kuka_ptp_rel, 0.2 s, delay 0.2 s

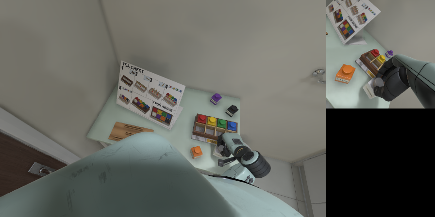R joints -6 -6 121 31 -90 -47, 452 154 118, 2 3 -100, 51 86 4, 25, tips 20 33 148, 30 78 150, 8 77 150, -13 51 67. Torso joints 786. Base. Head 62 57. Camera 64 62 893, 26 48 -84, 88 -47 0

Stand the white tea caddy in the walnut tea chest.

PTP_REL {A1 -4.64, A2 -1.24, A3 2.14, A4 -6.17, A5 3.68, A6 10.32}
GRIP(10.6)
